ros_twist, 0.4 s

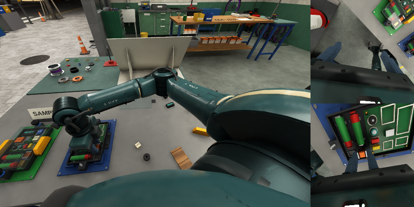R 403 13 41, 0 -1 -100, 86 -51 0, 25. L 421 416 238, 0 0 -100, 0 -100 0, 110. Base. Head -37 44. Camera 95 -49 479, 58 -43 -69, -60 -80 0

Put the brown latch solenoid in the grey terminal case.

right_twist: {linear: {x: -0.001, y: 0.000, z: -0.014}, angular: {x: 0.00, y: 0.00, z: 0.00}}
right_gripper: {position: 0.000}
left_twist: {linear: {x: 0.000, y: 0.000, z: 0.000}, angular: {x: 0.00, y: 0.00, z: 0.00}}
left_gripper: {position: 0.110}
cmd_vel: {linear: {x: 0.000, y: 0.000}, angular: {z: 0.000}}
head: {pan: 0.00, tilt: 0.00}
